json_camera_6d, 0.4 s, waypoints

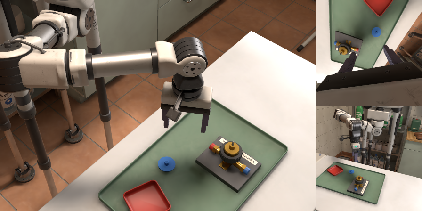R 65 46 1067, 1 65 76, -99 -12 11, 80. Camera 1010, 1 -65 -76
{"arm": {"position": [0.065, 0.046, 1.067], "rotation": [-0.166, 0.750, -0.640, -0.986, -0.122, 0.113], "gripper": 0.080}}

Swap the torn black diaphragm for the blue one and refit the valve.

{"arm": {"position": [0.171, 0.067, 1.083], "rotation": [-0.634, 0.585, -0.506, -0.773, -0.488, 0.405], "gripper": 0.080}}
